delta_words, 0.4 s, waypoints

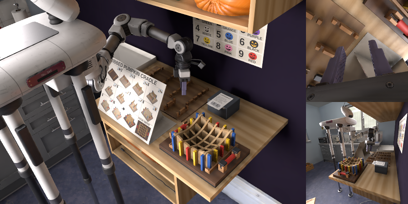R 50 867 1171, -6 99 -14, 8 -14 -99, 38. Base. Camera 1034, -7 62 78, 99 11 0

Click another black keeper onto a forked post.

R left 94 away 115 tipaway 1 ccw 19 tipleft 6 B500500500
